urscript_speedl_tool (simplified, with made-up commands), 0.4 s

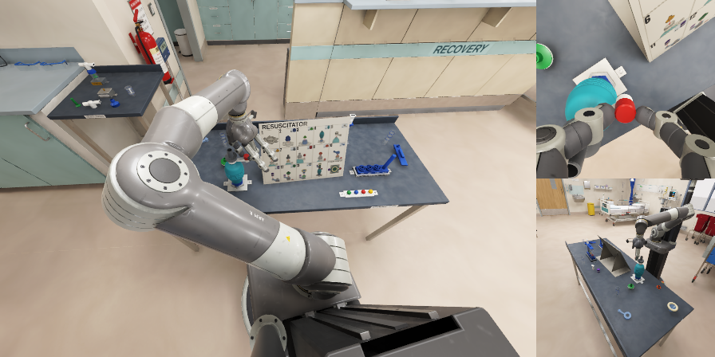R -94 566 509, 4 100 -3, 85 -5 -53, 21, tips 0 -24 176, 30 124 157, 0 20 178, -30 120 161. Base. Camera 781, 0 82 57, 100 0 0

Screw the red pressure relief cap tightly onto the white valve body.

speedl(in_tool([0.001, 0.000, 0.001, 0.01, -0.03, 0.82]), a=5)
rq_move(250)
set_thumb([0.000, 0.026, -0.010])
set_index([0.000, -0.026, 0.021])
set_middle([0.000, -0.039, -0.018])
set_ring([0.000, -0.031, 0.025])
set_base([0.000, 0.000, 0.000])
